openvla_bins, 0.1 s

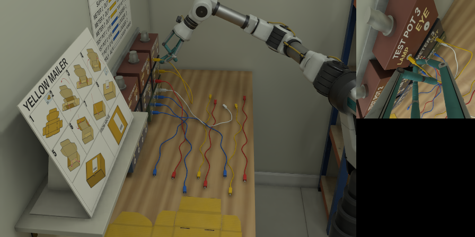R -74 -256 1865, -59 64 50, 80 56 23, 37, tips 0 53 154, 9 3 200, -10 5 199. Base. Camera 1038, -3 -85 -53

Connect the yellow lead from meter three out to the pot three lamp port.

130 125 126 128 128 128 51 128 128 128 128 129 128 128 128 128 128 128 128
